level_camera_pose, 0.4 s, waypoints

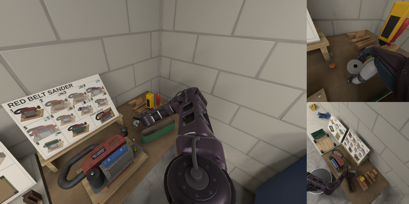R -111 587 546, -49 87 9, 18 0 98, 62, tips 12 2 105, 20 77 105, 5 76 106, -8 34 55, -18 33 50. Base. Head -58 37. Camera 659, 0 60 80, 100 0 0
R472647387451587509518500598062t500500500i500500500m500500500r500500500l500500500 B500500500 E500500

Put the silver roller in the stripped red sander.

R472647387451587509518500598042t500511500i500488500m500489500l499500499
